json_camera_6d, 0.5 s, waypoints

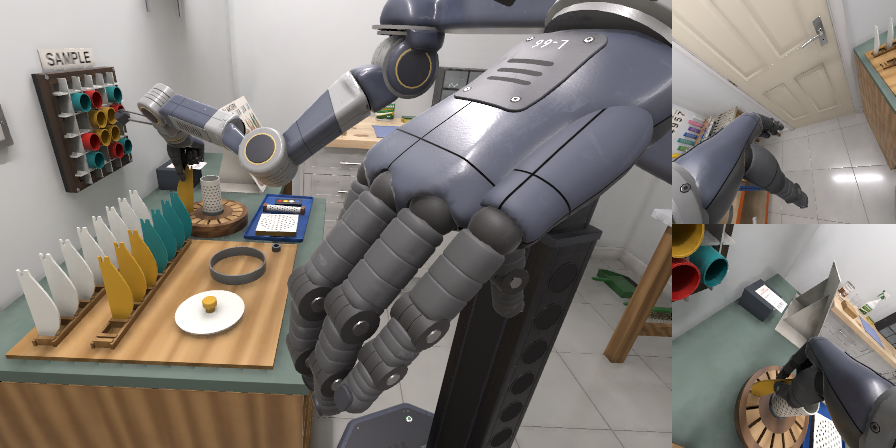R -409 -133 990, -7 87 49, -1 -49 87, 0, tips 15 36 124, 17 50 125, 6 45 63, -10 43 56, -22 42 51. L 44 49 191, -5 89 45, 93 -12 34, 96, tips 15 12 123, 21 -106 124, 4 -106 125, -13 -107 122, -28 -104 102. Base. Camera 485, 5 -89 -44
{"right": {"position": [-0.409, -0.133, 0.990], "rotation": [-0.998, -0.054, -0.043, -0.011, -0.489, 0.872], "gripper": 0.000, "thumb": [0.015, 0.036, 0.124], "index": [0.017, 0.050, 0.125], "middle": [0.006, 0.045, 0.063], "ring": [-0.010, 0.043, 0.056], "little": [-0.022, 0.042, 0.051]}, "left": {"position": [0.044, 0.049, 0.191], "rotation": [-0.354, -0.433, 0.829, 0.934, -0.116, 0.338], "gripper": 0.096, "thumb": [0.015, 0.012, 0.123], "index": [0.021, -0.106, 0.124], "middle": [0.004, -0.106, 0.125], "ring": [-0.013, -0.107, 0.122], "little": [-0.028, -0.104, 0.102]}, "base": [0.000, 0.000, 0.000]}

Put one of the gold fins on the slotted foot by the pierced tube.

{"right": {"position": [-0.418, -0.126, 0.992], "rotation": [-1.000, 0.008, -0.013, -0.015, -0.494, 0.869], "gripper": 0.000, "thumb": [0.016, 0.044, 0.121], "index": [0.018, 0.044, 0.123], "middle": [0.006, 0.045, 0.063], "ring": [-0.010, 0.043, 0.056], "little": [-0.021, 0.042, 0.051]}, "left": {"position": [0.044, 0.049, 0.191], "rotation": [-0.354, -0.434, 0.829, 0.934, -0.116, 0.338], "gripper": 0.096, "thumb": [0.015, 0.012, 0.123], "index": [0.021, -0.106, 0.124], "middle": [0.004, -0.106, 0.125], "ring": [-0.013, -0.107, 0.122], "little": [-0.028, -0.104, 0.102]}, "base": [0.000, 0.000, 0.000]}
